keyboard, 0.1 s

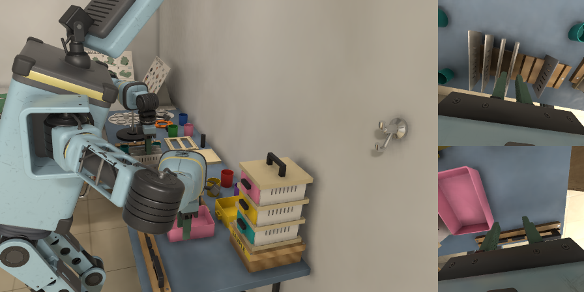R -60 646 865, -1 100 0, 35 0 -94, 48. L -256 645 1391, 0 100 0, 35 0 -94, 20. Base. Camera 738, 3 40 92, 100 -6 0

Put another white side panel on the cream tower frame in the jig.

L> f9
